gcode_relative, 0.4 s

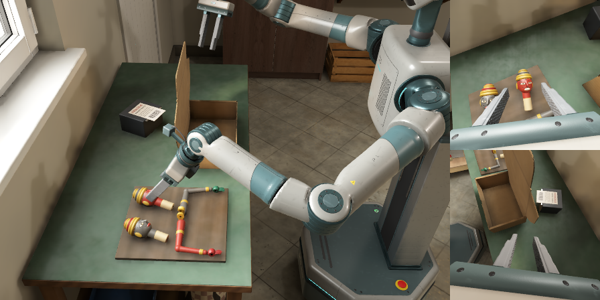R 707 -284 255, 22 40 -89, 87 -48 0, 40. L 820 316 96, 55 -18 -81, -30 -95 0, 82. Base. Camera 611 1220 967, 1 -78 -63, -100 -2 0

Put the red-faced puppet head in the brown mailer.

T2 G91 G1 X23.2 Y-7.6 Z-42.2
